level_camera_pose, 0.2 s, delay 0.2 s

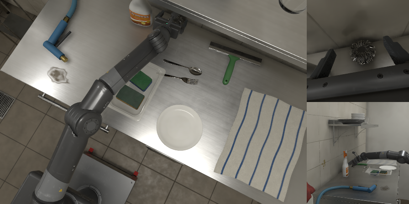R 93 938 609, 36 48 80, 91 0 -41, 104. Camera 1014, 0 97 23, 100 0 0
R523734402536548580591500459104

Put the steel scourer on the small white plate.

R525746406536548580591500459104
